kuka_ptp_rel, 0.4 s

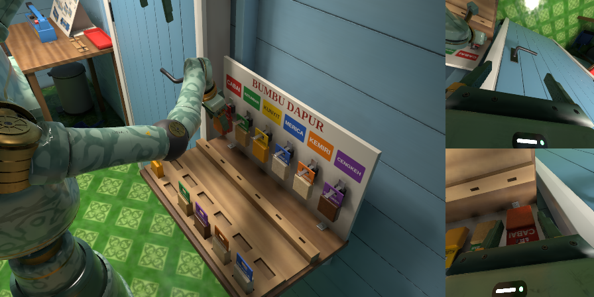R joints 70 0 -63 58 71 -101 81, 615 -13 122, 34 0 -94, 0 100 0, 71. L joints 131 25 -103 79 150 -122 102, 522 164 445, 18 14 -97, -16 98 11, 110. Torso joints 381. Base. Camera 98 -777 780, 44 63 -64, 82 -57 0

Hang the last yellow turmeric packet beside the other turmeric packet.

R: PTP_REL {A1 -0.90, A2 1.19, A3 -0.03, A4 3.73, A5 0.65, A6 -2.21, A7 2.60}
R: GRIP(71.3)
L: PTP_REL {A1 0.04, A2 0.00, A3 -0.01, A4 0.07, A5 0.02, A6 0.01, A7 0.06}
